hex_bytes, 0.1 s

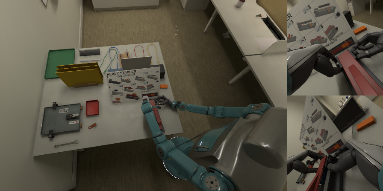R 158 1062 438, -96 0 -28, -27 26 93, 14, tips 17 26 124, 15 65 125, 7 45 69. L 80 1055 417, 16 99 4, 27 0 -96, 8, tips 17 -30 124, 17 -63 125, 7 -45 63. Base. Camera 1966, 4 91 42, 100 -5 0

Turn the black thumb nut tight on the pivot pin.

800800800800800800D737B08167FC8497E77FF800800800800800800800800800FFF800800800800800800800800800800800800
